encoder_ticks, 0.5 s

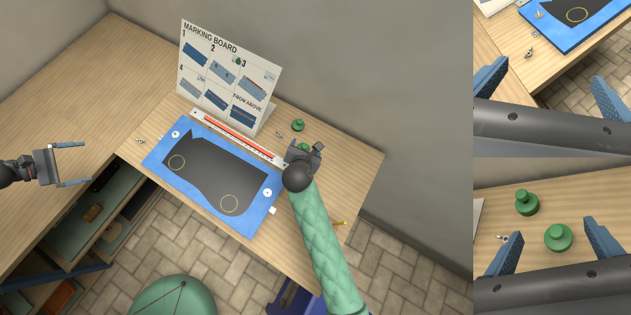R joints 76 20 -77 81 -145 58 53, 1036 57 88, 78 22 -59, 27 -96 0, 80. L joints 40 128 -68 136 17 9 -131, 467 579 145, 78 -32 -53, -55 -75 -36, 110. Torso joints 542. Camera 647 24 820, 24 25 -94, 67 -74 -2
2917,2281,1168,2971,402,2702,2652,80,2507,3507,1273,3594,2239,2152,559,110,542

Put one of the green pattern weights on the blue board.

2897,2257,1164,2911,387,2660,2641,60,2507,3507,1272,3594,2239,2152,559,110,542
